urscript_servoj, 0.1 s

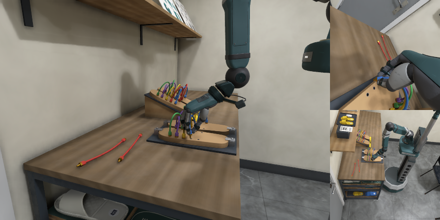R joints -26 58 128 -53 -17, 464 204 70, 24 -7 -97, 76 63 14, 2, tips 16 38 124, 24 55 126, 6 54 125. Torso joints 784. Base. Camera 219 822 307, 48 -84 -25, -87 -50 1
servoj([-0.4567, 1.0142, 2.2328, -0.9205, -0.2915])
rq_move(250)
set_thumb([0.016, 0.038, 0.124])
set_index([0.024, 0.055, 0.126])
set_middle([0.006, 0.054, 0.125])
set_torso([0.784])
set_base([0.000, 0.000, 0.0000])

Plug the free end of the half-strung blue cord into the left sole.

servoj([-0.4709, 1.0374, 2.2673, -1.0204, -0.4291])
rq_move(255)
set_thumb([0.017, 0.053, 0.119])
set_index([0.022, 0.047, 0.123])
set_middle([0.006, 0.047, 0.122])
set_base([0.000, 0.000, -0.0004])
